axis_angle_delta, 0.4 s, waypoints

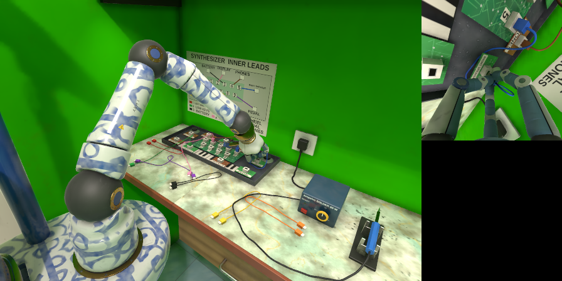R 666 9 933, 63 9 -77, 76 10 64, 4, tips 0 -5 142, 12 2 145, -12 2 145. Base. Camera -34 -445 1427, 61 63 -47, 73 -68 3

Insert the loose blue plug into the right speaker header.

position: 0.3 0.0 -0.8; gripper: 0.0; thumb: 0.0 0.4 -0.3; index: -1.8 -0.6 -1.0; middle: 1.8 -0.5 -1.0
base: 0.0 0.0 0.0
